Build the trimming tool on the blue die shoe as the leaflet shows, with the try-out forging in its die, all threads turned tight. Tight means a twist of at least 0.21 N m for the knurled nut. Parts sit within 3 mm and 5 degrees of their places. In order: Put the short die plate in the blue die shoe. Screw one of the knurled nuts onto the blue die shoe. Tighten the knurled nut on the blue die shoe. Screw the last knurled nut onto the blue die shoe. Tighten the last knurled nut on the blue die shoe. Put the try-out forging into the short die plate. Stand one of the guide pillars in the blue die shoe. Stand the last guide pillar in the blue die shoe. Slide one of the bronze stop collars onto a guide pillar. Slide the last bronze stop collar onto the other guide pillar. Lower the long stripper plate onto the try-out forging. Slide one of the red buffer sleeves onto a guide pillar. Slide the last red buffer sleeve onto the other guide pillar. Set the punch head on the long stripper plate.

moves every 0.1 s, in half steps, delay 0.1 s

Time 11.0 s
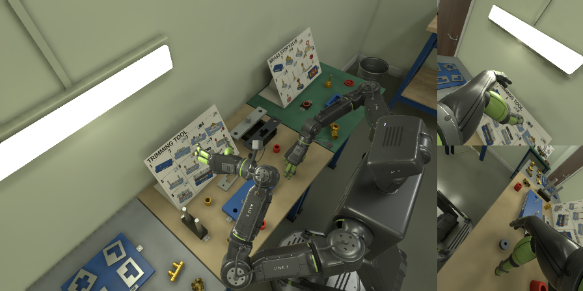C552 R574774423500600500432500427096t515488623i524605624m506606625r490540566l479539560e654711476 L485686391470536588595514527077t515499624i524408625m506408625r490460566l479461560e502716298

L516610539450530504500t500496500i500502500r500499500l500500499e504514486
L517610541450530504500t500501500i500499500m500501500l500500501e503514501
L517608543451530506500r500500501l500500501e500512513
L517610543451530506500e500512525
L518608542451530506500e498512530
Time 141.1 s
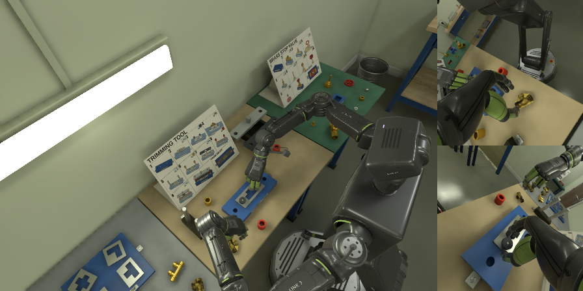C552 R528769402500600500472499404037t515521624i524572625m507573625r490540566l478539559e596717461 L500763337487599494409486462043t515482624i524425625m506424625r490460566l479461559e512702267

R503498501498388501500
R504498500498384501500e417490417
R503496501501386502500
R502494504502384504500e428476409
R503498505503384501500
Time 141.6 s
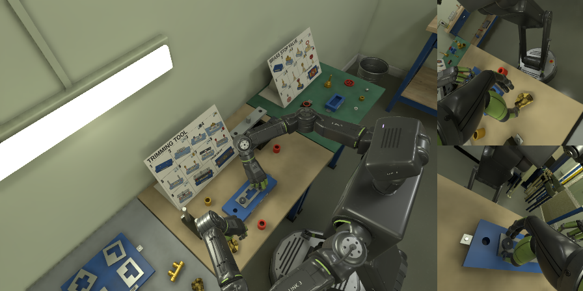C552 R528769402499600498561499421037t515521624i524572625m507573625r490540566l478539559e580717445 L499763336487599495409486462043t515482624i524425625m506424625r490460566l479461559e512701267

R503496505503386501500e452476419
R502496504503392501500
R501496506504432503500
R502498504504476503500
R502498504503496501500
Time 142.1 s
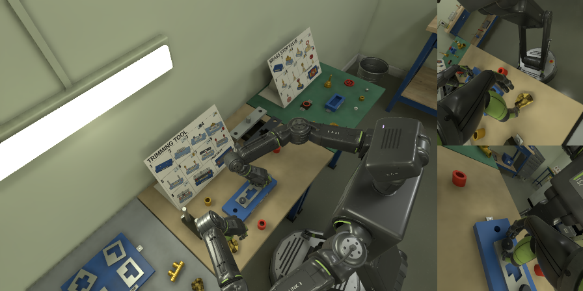C552 R528769403500600499600500503037t515521624i524572625m507573625r490540566l478539559e570712429 L500763336487599495409486462043t515482624i524425625m506424625r490460566l479461559e512702267

hold
hold
R502496499501502502500t500504500i500496500m500495500
R502496499501506502500
R503498501500508500500t500504500i500496500m500495500
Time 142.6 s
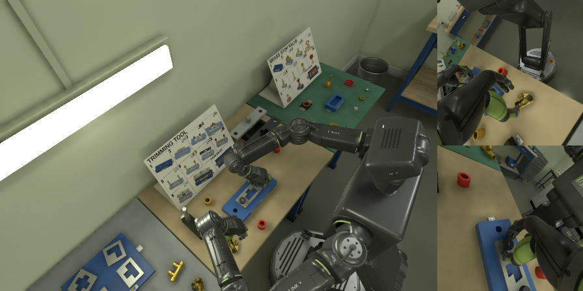C552 R528769403500600499600500503035t515522624i524571625m507572625r490540566l478539559e570712428 L500763336487599495409486462043t515482624i524425625m506424625r490460566l479461559e512702267

R504498500500506500500t500504500i500496500m500495500
R504498500500506500500i500496500m500499500
R503498501500514500500t500503500i500496500e503496501
R502500499501552502500t500498500i500496500
R504500498501592502500t501507498i499497499m499495498
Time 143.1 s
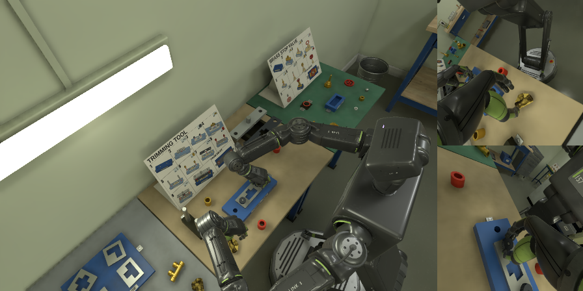C552 R528769403500600500600500490025t515526624i524565625m507568626r490540566l478539559e571712430 L500763336487599495409486462043t515482624i524425625m506424625r490460566l479461559e512701267

R504500500500610500500t502521494i498490497m499487496r500500498l501500498e535520565
R503498501500612500500t504534487i497484494m499482493r500500497
R504498498500612500500t504536484i497481493m499482492l501500497e558510582
R504500498500612500500t504536484i497480492m499481491r500500497
R502500499500614500500t503533486i497482493m500483492r500500497l501500498e574500578
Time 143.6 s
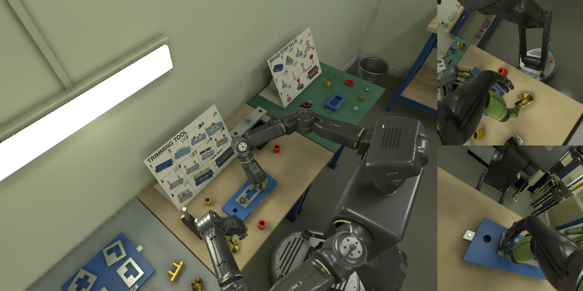C552 R528770403500600500552500415021t515529624i524564625m506565625r490540563l479539557e582716447 L500763337487599494409486462043t515482624i524425625m506424625r490460566l479461559e512702267

R501500497500612500500t502527490i498485495m501486495l501500498
R499500498500602500500t503531488i498484495m501485494r500500497l500500498e566480555
R498500501499594503500t503535485i497482494m499483493l500500498e550444541
R498500501501582502500t503536483i497481493m499482492r500501497l500500498e528424523 Le499496503
R498500501500566500500l500501498e510420506
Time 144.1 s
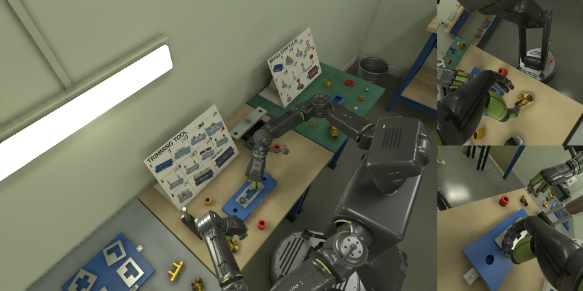C552 R528769402499600500451500413020t515529624i524564625m506565625r490540559l479539554e600705465 L500763336487599494409486462043t515482624i524425625m506424625r490460566l479461559e512701267

R497500504500556500500r500501498e498418492 Le498504501
R497500504500554500500i496483493r500501499l500501499
R499500503503554501500e493458488
R499500503503554501500
R498500505501556502500t504537483r499501499l500501499
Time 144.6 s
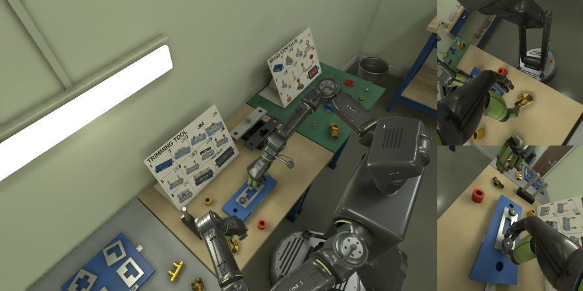C552 R528769402500600499417499445020t515528624i525563625m506564625r490541557l478541552e600691463 L500763336487599495409486462043t515482624i524425625m506424625r490460566l479461559e512702267

R498500505501558502500
R498500505503562501500
R498500505504582498500e464526479
R498500505502600499500
R498498505503598501500e440518453
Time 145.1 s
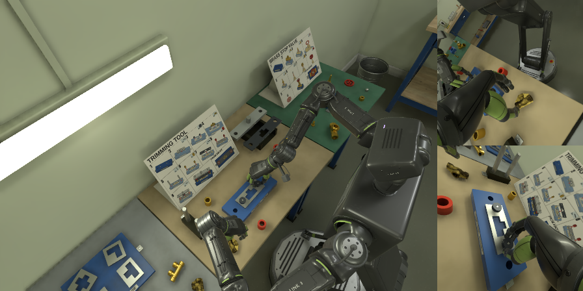C552 R528769402500600499400500501020t514529624i525563625m506564625r490542556l478542551e596696461 L500763336487599495409486462043t515482624i524425625m506424625r490460566l479461559e512702267

R500498504503586501500
R500498504504580500500
R501498506504580498500e450516445
R503496505504580498500t508537483r500501500 Le500498500
R505496504504574498500
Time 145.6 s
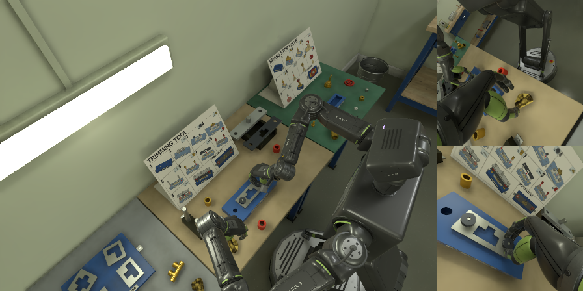C552 R528770402499600498432500573020t511528624i525562624m506565625r490542556l478542551e582701449 L499763336487599495409486462043t515482624i524425625m506424625r490460566l479461559e512702267

R505496504502546499500
R507496505502518499500t513537483i496485494m499480491
R507496505502506499500
Rt515537483
hold
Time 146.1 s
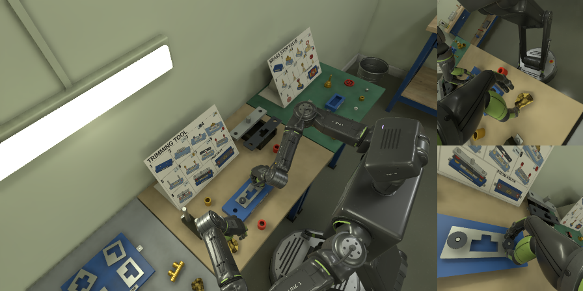C552 R528770402498600499461500592020t508529623i525561624m509566625r490543556l478542551e577703442 L499763337487599494409486462043t515482624i524425625m506424625r490460566l479461559e512701267

Rt516538483
R506496506502504499500
R507496505502520499500t517538482i496484494m496479490
R507496505501534497500
R507496505501526497500
